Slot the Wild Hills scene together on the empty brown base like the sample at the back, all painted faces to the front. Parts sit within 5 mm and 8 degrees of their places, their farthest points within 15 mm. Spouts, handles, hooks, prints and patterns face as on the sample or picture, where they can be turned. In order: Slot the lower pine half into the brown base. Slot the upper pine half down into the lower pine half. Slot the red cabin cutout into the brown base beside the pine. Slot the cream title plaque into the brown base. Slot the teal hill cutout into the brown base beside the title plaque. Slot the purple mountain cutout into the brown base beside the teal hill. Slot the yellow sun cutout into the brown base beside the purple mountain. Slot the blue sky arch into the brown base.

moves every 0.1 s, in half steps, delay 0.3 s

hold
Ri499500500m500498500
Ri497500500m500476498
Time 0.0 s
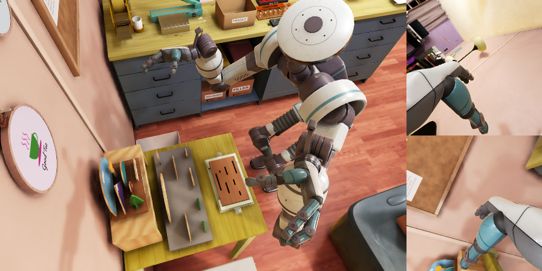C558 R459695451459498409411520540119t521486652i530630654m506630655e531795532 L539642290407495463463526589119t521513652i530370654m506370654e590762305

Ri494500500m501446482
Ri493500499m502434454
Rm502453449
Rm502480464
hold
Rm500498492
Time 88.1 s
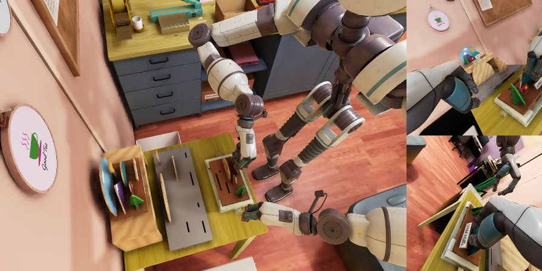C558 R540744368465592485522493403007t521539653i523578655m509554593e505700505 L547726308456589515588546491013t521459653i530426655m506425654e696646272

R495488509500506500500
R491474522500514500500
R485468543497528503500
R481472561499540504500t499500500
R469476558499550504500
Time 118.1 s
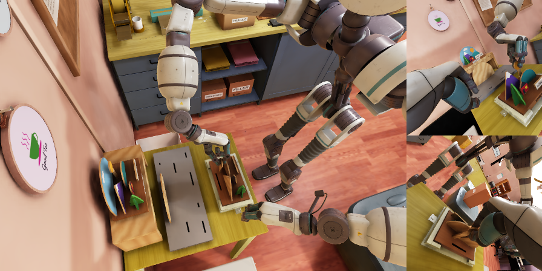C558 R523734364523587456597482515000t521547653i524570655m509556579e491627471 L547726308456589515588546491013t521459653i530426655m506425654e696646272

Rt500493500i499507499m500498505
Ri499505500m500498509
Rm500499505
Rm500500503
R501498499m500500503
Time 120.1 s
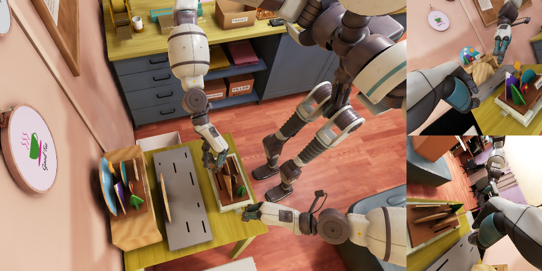C558 R510722351476586455566480428006t521539654i523577655m508554593e493615486 L547726308456588515588546490013t521459653i530426655m506425654e696646272

R454482461496580502500e503490433
R457486461496578502500e505494416
R455484460496578502500e510494402
R457488461496578502500e514500392
R460488461496580502500e518510384
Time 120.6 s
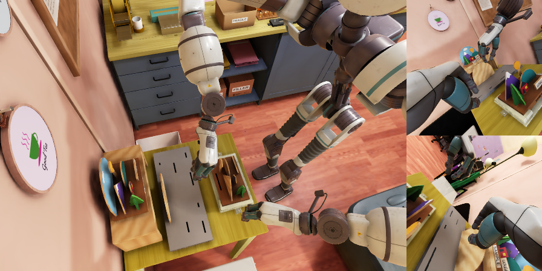C558 R496716342453585478504478403006t521539654i523577655m508554593e494611472 L547726308456589515588546491013t521459653i530426655m506425654e696646272

R461492462497580503500e510546396
R461490460497578503500e503590406
R460496464499578501500e509592406
R458498465497578500500e525566394
R461494465497578503500e539546387
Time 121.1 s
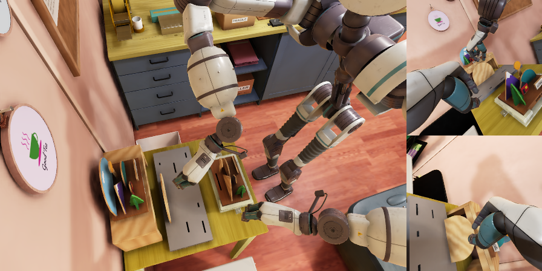C558 R485713334449585511441475423006t521539654i523577655m508554593e496620447 L547726308456589515588546491013t521459653i530426655m506425654e696646272

R464494465497574503500e544546391
R470498470499564501500e538562413
R476504479499550501500e529578435
R485508489501530501500e519558464
Re509526484
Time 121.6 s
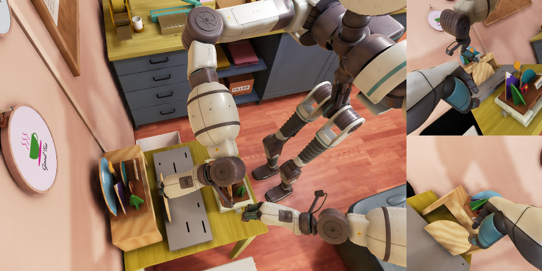C558 R475712327467587537406475476006t521539654i523577655m508554593e504635422 L547726308456589515588546491013t521459653i530426655m506425654e696646272

R499498501500502503500
hold
hold
hold
hold
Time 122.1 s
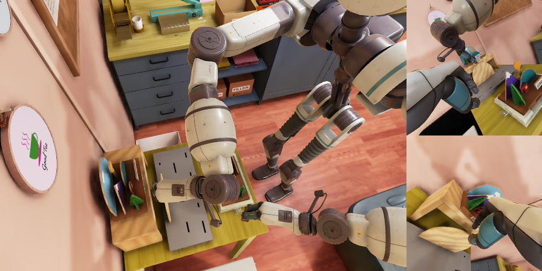C558 R474713326472586542404474489006t521539654i523577655m508554593e506642418 L547726308456589515588546490013t521459653i530426655m506425654e696646272

hold
hold
R490512505e496522507
R481526510e492540515
R478544515e492534515
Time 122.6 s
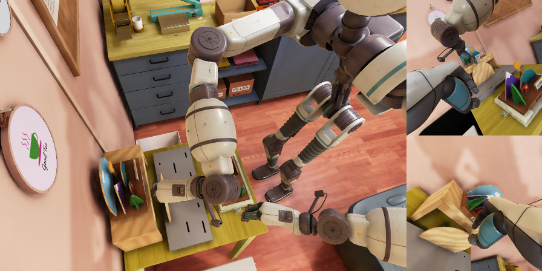C558 R473713326472586542404474488006t521539654i523577655m508554593e506642418 L547726308456588515588546491013t521459653i530426655m506425654e696646272

R482548517500498500500e494520513
R489542515e493516510
R495530512e496514507
R500518506
hold
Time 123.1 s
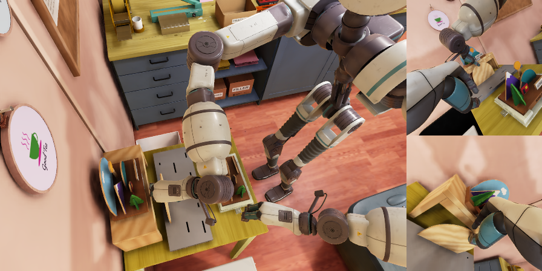C558 R469723329472586542404474488006t521539654i523577655m508554593e505649421 L547726308456589515588546490013t521459653i530426655m506425654e696646272

hold
hold
Rt500503500i500498500
Rt500506500i500495500
Rt500506500i501495500
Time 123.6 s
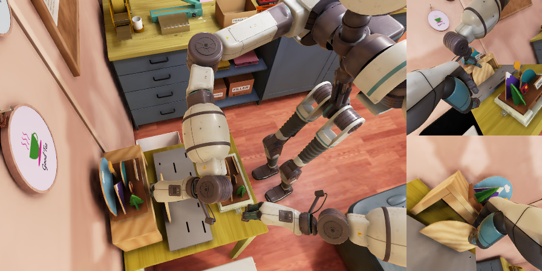C558 R469725330471586541404474488006t521539654i523577655m508554593e505651421 L547726308456589515588546491013t521459653i530426655m506425654e696646272

Rt500506500i501495500
Rt500506500i501495500
Rt500506500i500495500
Rt500501499i500497500
R500492500t501505498i501495498m500500499
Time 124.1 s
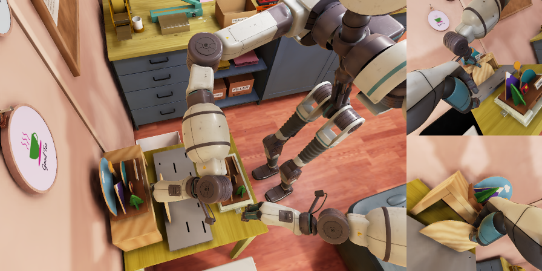C558 R469724330471586541404474488000t521547654i525571655m508554593e505651421 L547726308456589515588546491013t521459653i530426655m506425654e696646272

R499482501t501509496i502491496m501500496
R499470501t501513496i502489496
R501466501500498500500m500500496
R502474504500480500500m500500496
R502488513501460501500m500500496e469468558
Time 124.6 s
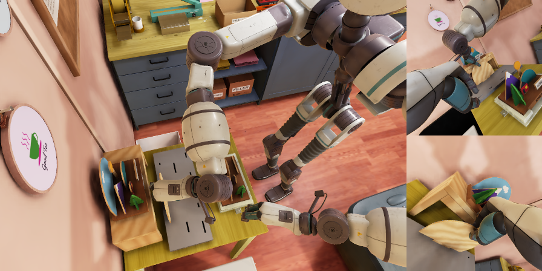C558 R469721330471586541404474488000t521549653i525569655m509554590e504649422 L547726308456588515588546491013t521459653i530426655m506425654e696646272

R512496529503442500500m500500496e457460593
R524494543503432500500e454456614
R533490551501428499500m500500496e456456633
R537490555501426499500e462460641
R537490555501426499500m500500496e471462646
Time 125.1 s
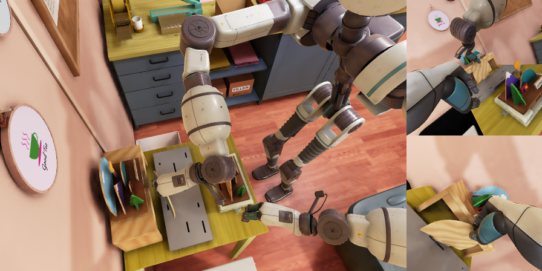C558 R471717334457585529416474453000t521549653i525569655m509554584e496640439 L547726308456588515588546491013t521459653i530426655m506425654e696646272

R538490556503426497500e481468647
R537488552503426497500m500501498e491470642
R540492549503426497500e498474638
R542494543503426497500e505472620
R540494536501424499500e511464601
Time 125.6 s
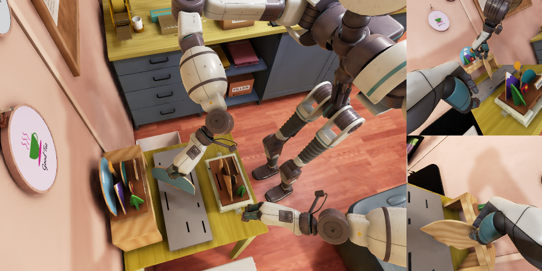C558 R480714346447585499463475411000t521549653i525569655m509554579e490631475 L547726308456588515588546491013t521459653i530426655m506425654e696646272

R541496529501424499500e515450573
R542500522503426497500e517434534
R543498515503426497500
R544500510503426497500
R546502506503424497500
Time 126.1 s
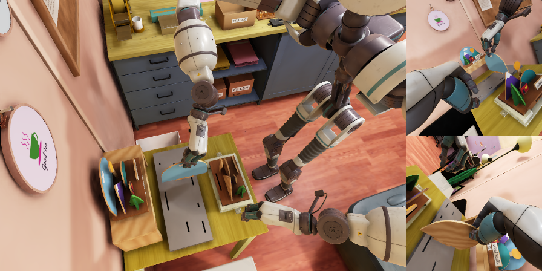C558 R492713354458585468526478406000t521549653i525569655m509555579e493620496 L547726308456588515588546491013t521459653i530426655m506425654e696646272

R545502500504424498500
R545504498504426498500
R548506495504426498500e504484420
R549506493504426498500e493520432
R548508492506426500500e487546437
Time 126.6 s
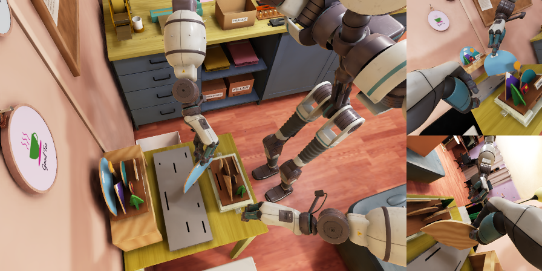C558 R507713354489585449582479447000t521549653i525569655m509555579e496603484 L547726308456589515588546491013t521459653i530426655m506425654e696646272

R545508492506428500500e483564444
R542508492506434500500e487562440
R532518494504452498500e494544444
R521520492503468500500e500526452
R511518497e500516473
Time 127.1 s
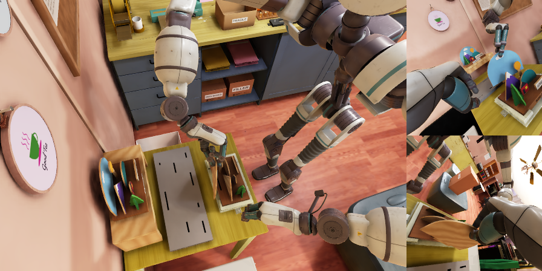C558 R520715353520587454598480503000t521549653i525569655m509555579e493614469 L547726308456589515589546490013t521459653i530426655m506425654e696646272

Re499508489
R500500500500500500500
R500498500
Rt502511496m500501500
hold
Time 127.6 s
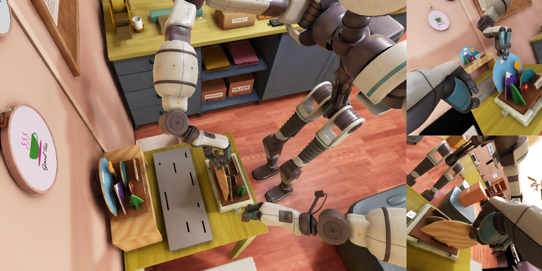C558 R522718352524587457597479513000t521549653i525569655m509555579e493618463 L547726308456588515588546491013t521459653i530426655m506425654e696646272

hold
hold
hold
hold
hold
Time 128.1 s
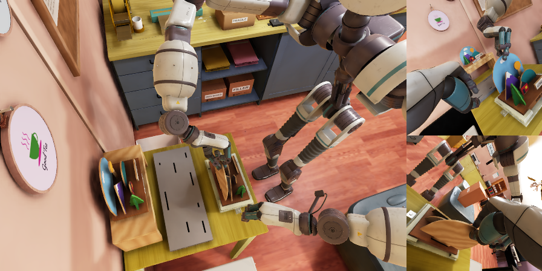C558 R522718352524587457597479513000t522549653i525569655m509556579e493618463 L547726308456588515588546491013t521459653i530426655m506425654e696646272

R499502499
R494504500500500497500
R493506499500500494500
R494508500
R497508500
R500508500
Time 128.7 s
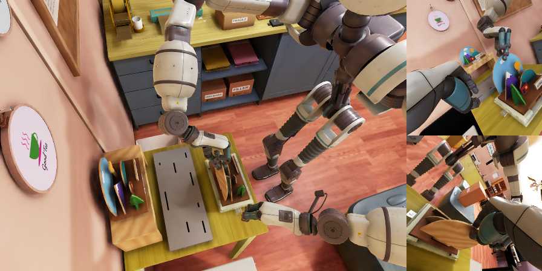C558 R521719352525587457597478513000t522549653i525569655m509556579e493620463 L547726308456588515588546491013t521459653i530426655m506425654e696646272

R501508499
R500510500
R500512500
R500500500
Rt503509498
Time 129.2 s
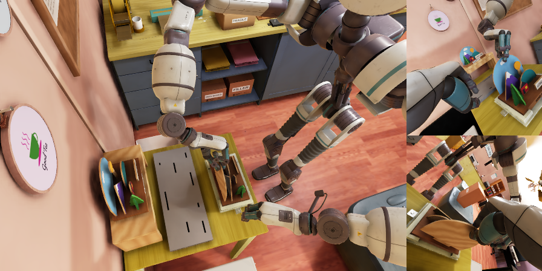C558 R521720352526586457596477513000t521549653i525569655m509556579e493621462 L547726308456588515588546491013t521459653i530426655m506425654e696646272

hold
hold
R500498500
hold
hold
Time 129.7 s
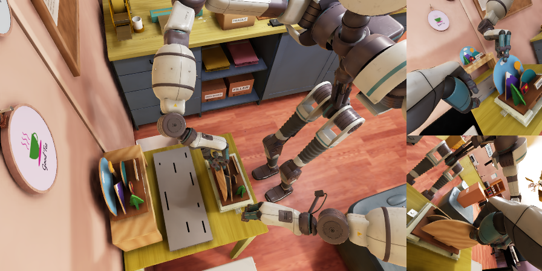C558 R521721352526586457596477513000t521550653i525569655m509556579e493621462 L547726308456589515588546491013t521459653i530426655m506425654e696646272

R500496500
R500492500
hold
hold
R500500500
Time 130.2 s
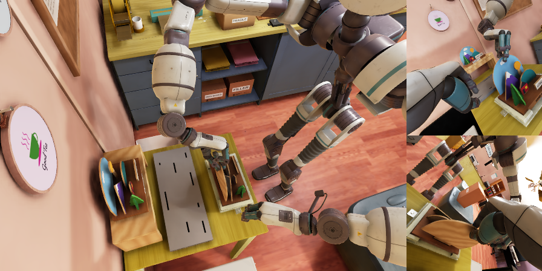C558 R521719352526586457597477513000t521550653i525569655m509556579e493621462 L547726308456589515588546491013t521459653i530426655m506425654e696646272

hold
hold
hold
hold
hold
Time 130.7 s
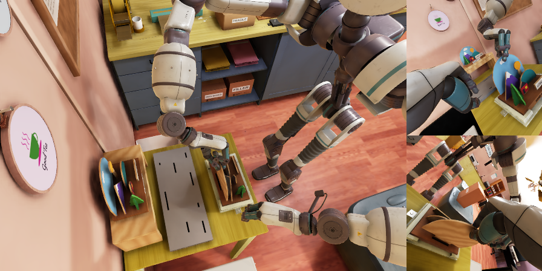C558 R521719352526586457597477513000t521550653i525569655m509556579e493621462 L547726308456589515588546491013t521459653i530426655m506425654e696646272

hold
R500500500499500501500
R501500501497500506500
R503500503498502509500
R503500503499502507500
R500502500
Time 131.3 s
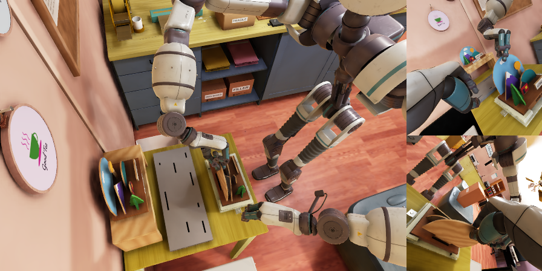C558 R521720352525586456597479513000t521550653i525569655m509556579e493620463 L547726308456589515588546491013t521459653i530426655m506425654e696646272

R500506500
R500510500
R500512500
R500510500
Rt504509497i502488496
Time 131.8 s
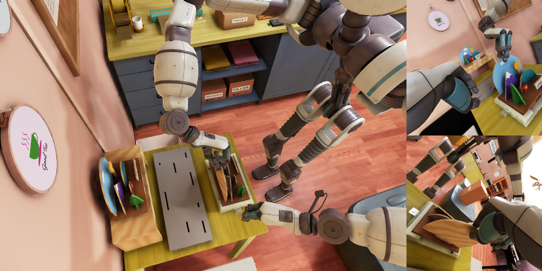C558 R521721352522587456598482512000t521550653i525569655m509556579e493619463 L547726308456589515588546491013t521459653i530426655m506425654e696646272

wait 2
Rt504514495i502484494
Rt504516494i502483493
R500506500i503482493
R500508500
R500510500
R499512499
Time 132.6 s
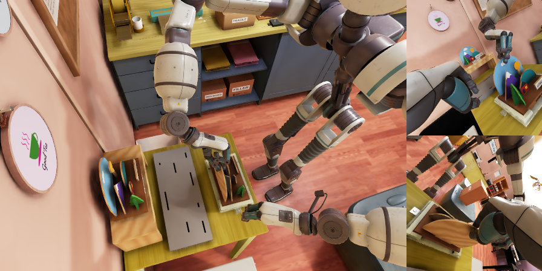C558 R521722352522587456598482512000t521550653i525569655m509556579e493620463 L547726308456589515588546491013t521459653i530426655m506425654e696646272

R499514499
R500514500
R500514500
R499512501
hold
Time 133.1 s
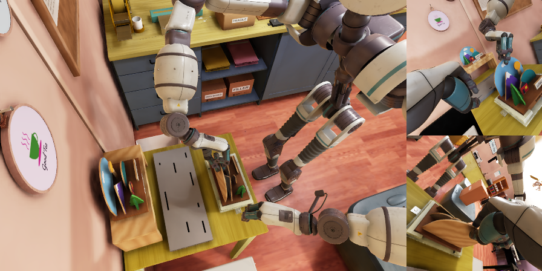C558 R521724352522587455598482512000t522550653i526569655m509556579e492621463 L547726308456589515588546491013t521459653i530426655m506425654e696646272

hold
Rt504512496i501486494 Lt500502500i500498500m500498500
R499508501t501504499i500494498 Lt500505500i500495500m500495500
R500506500t500499500i501500500 Lt500508500i500492500m500492500
R499504499i501500500 Lt500510500i500490500m500490500
R499502499t501499500i501500500 Lt500511500i500489500m500489500
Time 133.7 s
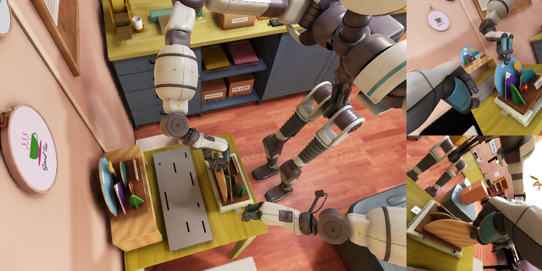C558 R521724352522587455598482512000t520551652i525570655m509556579e492622463 L547726308456589515588546491017t521461653i530424655m506423654e696646272

R500494500t501499500i500501500 L500498497t500511500i500489500m500489500
R500480503t501497500i500502500 L504490487t500511500i500489500m500489500
R499466504t501492500i499506500m500499503 L507480477t500509500i500491500m500492500
R499464510t501489500i498509499m500500507 L509478475
R501472511t500488500i497511499m500500507e502480510 L506482478
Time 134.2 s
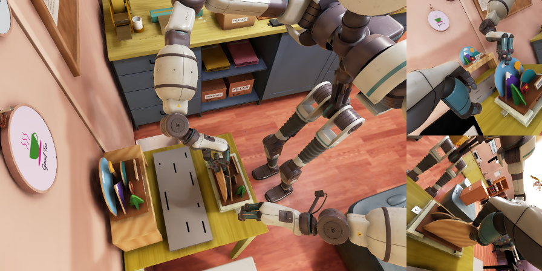C558 R521723352522587456598482512000t521547653i526572655m509556579e493621463 L547725307456588515588546490049t521476653i530407655m506407654e696645272

R499480513t500488501i497511500m500500508e502480510 L505486480
R498480511t500488500i498511500m500500504 L505486480
R498480511t500488500i498511500m500500503 L505486480
R499478513t500488500i499511500m500500502 L505486483
R499474537t500491500m500500502 L506484478
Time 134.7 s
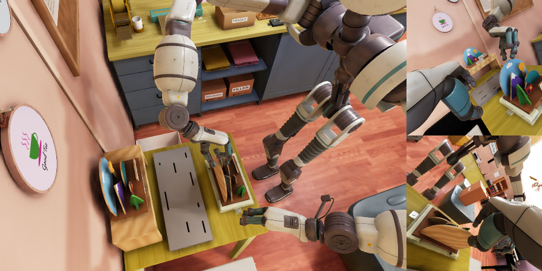C558 R521716355521587455598482512020t521530653i522587655m509555589e493615467 L549720301456589515588546491059t521482653i530402655m506402654e698638273

R498468565m500499503 L506478476
R496464580e501488589 L505482483
R496468577e501500589
R496476561
R498482541
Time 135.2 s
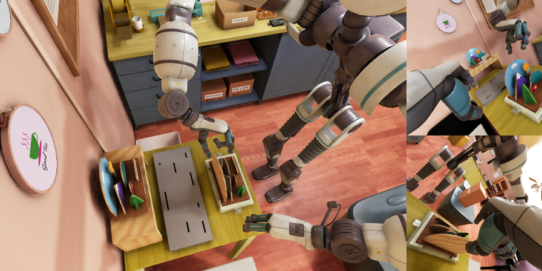C558 R520708367521587455598482512038t521518653i521598655m509554592e494610480 L550716296456588515588546490060t521482653i530402655m506402654e696627273

R500492521
hold
hold
R499500501
hold
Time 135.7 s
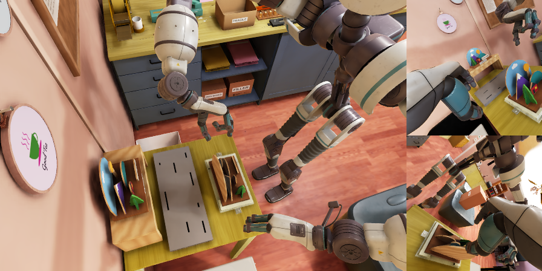C558 R520704376521587455598482512038t521518653i521598655m509554593e495610492 L550716296456589515588546491060t521482653i530402655m506402654e696627273

hold
hold
hold
hold
hold
hold
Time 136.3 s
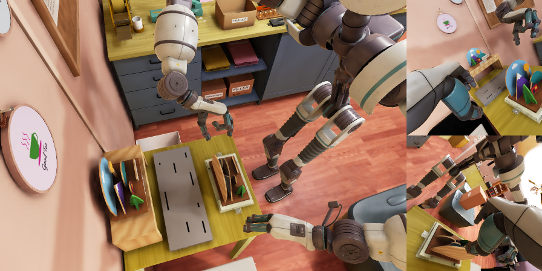C558 R520704377522587456598482512038t521518653i521598655m509554593e495610492 L550716296456589515588546490060t521482653i530402655m506402654e696627273

hold
hold
hold
hold
hold
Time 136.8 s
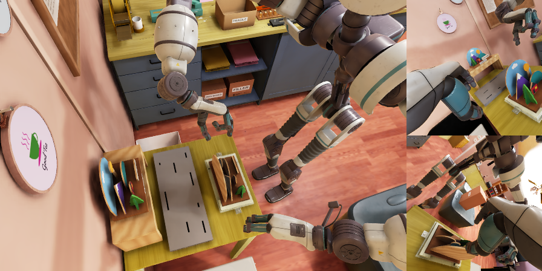C558 R520704377522587456598482512038t521518653i521598655m509554593e495610491 L550716296456589515588546490060t521482653i530402655m506402654e696627273

hold
hold
hold
hold
hold
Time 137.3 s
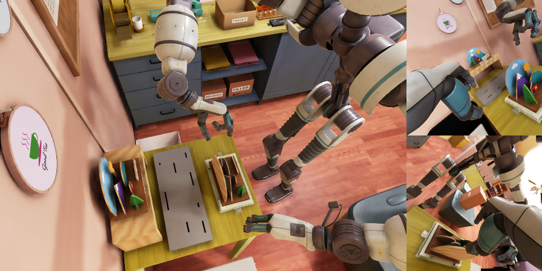C558 R520704377522587456598482512038t521518653i521598655m509554593e495610491 L550716296456589515588546490060t521482653i530402655m506402654e696627273

done
